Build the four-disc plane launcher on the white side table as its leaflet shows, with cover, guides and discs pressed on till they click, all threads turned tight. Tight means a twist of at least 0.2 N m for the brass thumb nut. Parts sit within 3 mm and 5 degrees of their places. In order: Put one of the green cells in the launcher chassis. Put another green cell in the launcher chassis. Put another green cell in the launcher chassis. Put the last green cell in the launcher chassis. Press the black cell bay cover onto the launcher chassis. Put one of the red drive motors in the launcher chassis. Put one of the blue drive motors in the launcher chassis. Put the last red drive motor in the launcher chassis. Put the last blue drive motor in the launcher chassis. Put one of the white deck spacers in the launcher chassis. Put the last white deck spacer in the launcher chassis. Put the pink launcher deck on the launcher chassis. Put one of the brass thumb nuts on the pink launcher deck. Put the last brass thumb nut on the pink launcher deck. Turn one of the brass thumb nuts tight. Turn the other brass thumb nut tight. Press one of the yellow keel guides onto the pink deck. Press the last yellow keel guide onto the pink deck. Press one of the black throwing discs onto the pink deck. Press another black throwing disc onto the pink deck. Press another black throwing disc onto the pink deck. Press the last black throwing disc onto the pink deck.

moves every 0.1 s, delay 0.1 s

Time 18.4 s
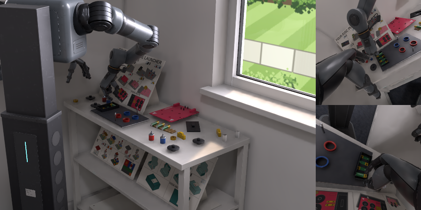C519 R443683819529592527411536473006t517531623i525563624m506544574r487541566e494591751 L403654797499600499428499431096t517513622i529394623m506393625r482393621e314632736

R526490474502513508500 L467500525500495500500
R536494465502518510500 L462500529500495500500
R541497460501522511500 L461500530501495500500
R543499458500523511500 L467500524501495500500
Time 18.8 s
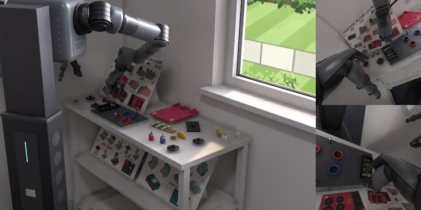C519 R453678809524594525404527490007t517530623i525563624m506544574r487541566e506588736 L390654807499600499432499427096t517513622i529394623m506393625r482393621e307629735

R542500458500523511500 L476500517500496500500
R542501458500523511500 L487500510
R543501458500523510500
R544501457499524510500
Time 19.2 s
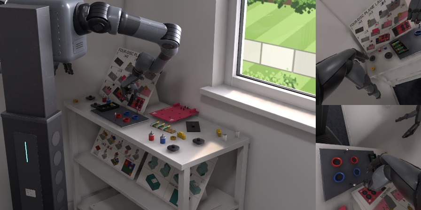C519 R471677791515597518403511524007t517530623i525563624m506544574r487540566e516583710 L379654815500600499436499423096t517513622i529394623m506393625r482393621e303627735

R544501458499524509500
R543501458498524509500
R543501458498524508500
R543502458497524508500
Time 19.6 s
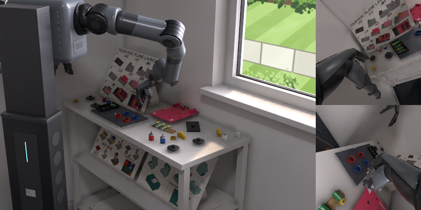C519 R489677773506599512417499556007t517530623i525563624m506544574r487540566e516576688 L379654815500600499436499423096t517513622i529394623m506393625r482393621e303627736

R543503458496524507500
R541508461496523506500
R536513466497520505500
R522518479498513503500
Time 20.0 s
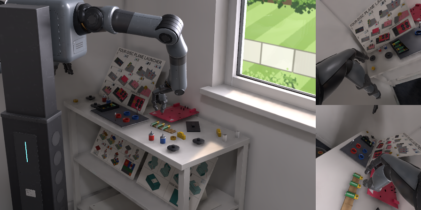C519 R507679756498600506442494581007t517530623i525563624m506544574r487540566e513569675 L379654815500600499436499423096t517513622i529394623m506393625r482393621e303627736

R510520490499506501500
R503514497
hold
hold
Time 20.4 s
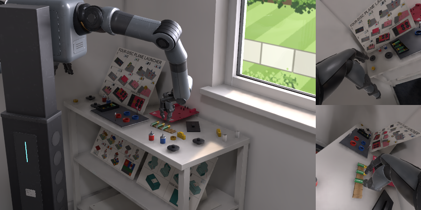C519 R513686750495600504452494588007t517530623i525563624m506544574r487540566e512574672 L379654815500600499436499423096t517513622i529394623m506393625r482393621e303627735

hold
R501510499
R501520500
R500523500
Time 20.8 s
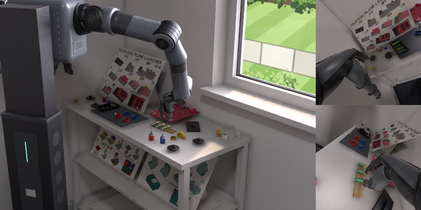C519 R513686750496600504452494588007t517530623i525563624m506544574r487540566e512576672 L379654815500600499436499423096t517513622i529394623m506393625r482393621e303627735

R500519500
R499514499
R499509500
R500505500
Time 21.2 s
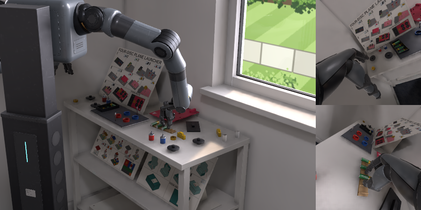C519 R513696750495600504452494588007t517530623i525563624m506544574r487540566e510583674 L379654815500600499436499423096t517513622i529394623m506393625r482393621e303627735

hold
Rt500504500i499497500 L500501500
hold
Ri500496500
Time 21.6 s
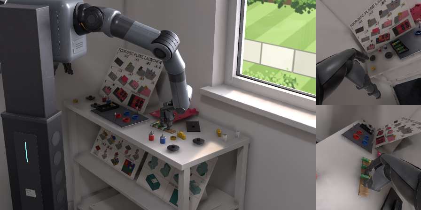C519 R513697750496600504452494588007t517530623i525563624m506544574r487540566e510584674 L379654815500600500436499423096t517513622i529394623m506393625r482393621e303627735

Rt500504500i499496500
Rt500504500i499495500
R500502500t500504500
Rt501503499i500496498
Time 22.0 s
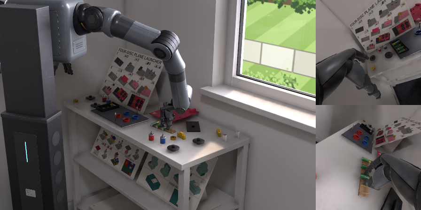C519 R513697750496600504452494588002t517533623i525560625m506544574r487540566e510584674 L379654815500600499436499423096t517513622i529394623m506393625r482393621e303627735

Rt501507498i499493497m500500498r500500498
Rt501510497i499490496m500500497r500500497
Ri499491497
Ri499490497m500500497r500500497 L501500500
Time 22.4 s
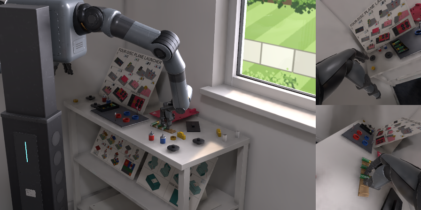C519 R513697750495600505452494588000t516534623i524558624m506544573r487541565e510584674 L379654815500600499436499423096t517513622i529394623m506393625r482393621e303627735

Rt502510497m500500497r500500497
hold
Rm500500497r500500497
hold
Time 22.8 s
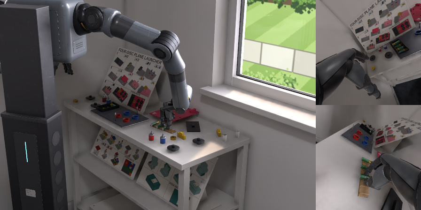C519 R513697750495600505452494588000t516535623i524557625m506544569r487541561e510584674 L379654815500600499436499423096t517513622i529394623m506393625r482393621e303627735

R501499498m500500497r500501497
R501495498
R500484500m500500497r500501498
R499472501
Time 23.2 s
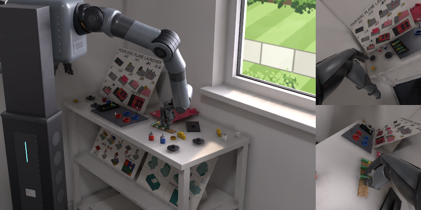C519 R514695750495600504452494588000t515535623i524558625m506544566r487541558e510583674 L379655815500600499436499423096t517513622i529394623m506393625r482393621e303627735

R491465506499505501500
R477464516497513503500t503509497m500501499r500501499
R464472526495520504500
R456486532494526504500
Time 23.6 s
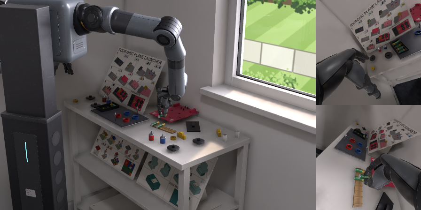C519 R507681754493600502464496593000t515535623i524558625m506544564r486542557e512571672 L379654815500600500436499423096t517513622i529394623m506393625r482393621e303627735

R452495536493530504500
R451498537492531504500e507515527
R452499536491530503500e504528526
R450501533490530502500e499543527 L499500500
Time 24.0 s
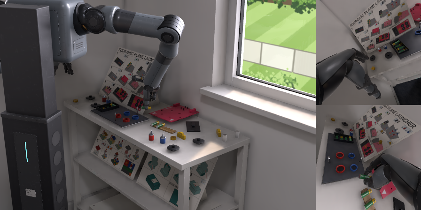C519 R486679769485599494506507600000t516534623i524557625m506545564r486543556e515571681 L379654815499600500436499423096t517513622i529394623m506393625r482393621e303627735

R450500534490530501500e494552532 L500499500
R451500535489530500500e486559540
R450501536488530500500e478561549
R450501537488529499500e469558557 L499501500
